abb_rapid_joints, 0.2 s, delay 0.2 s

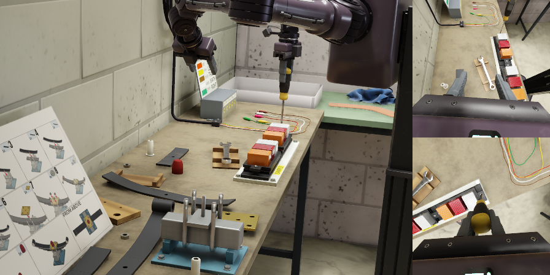R joints 133 62 -130 133 -77 13 -15, 359 -251 230, 0 0 -100, -17 -99 0, 31. L joints 109 65 -108 107 -51 38 -124, 480 147 298, 0 -71 -71, -100 0 -1, 58. Torso joints 823. Base. Camera -347 1937 609, 40 -88 -25, -91 -42 5
T_ROB_R: MoveAbsJ [133.3,61.7,-129.8,132.7,-76.8,13.4,-14.6], vmax, fine, tool0;
T_ROB_R: g_MoveTo 30.5;
T_ROB_L: MoveAbsJ [109.4,65.0,-107.5,107.3,-51.0,38.2,-123.7], vmax, fine, tool0;
T_ROB_L: g_MoveTo 57.9;
Set_torso [822.6];
Set_base [0.0,0.0,0.0];

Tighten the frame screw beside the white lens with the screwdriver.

T_ROB_R: MoveAbsJ [130.8,62.2,-127.7,131.9,-77.8,13.0,34.7], vmax, fine, tool0;
T_ROB_R: g_MoveTo 24.0;
T_ROB_L: MoveAbsJ [109.4,64.9,-107.6,107.3,-51.0,38.1,-123.7], vmax, fine, tool0;
Set_base [-0.1,0.0,0.0];
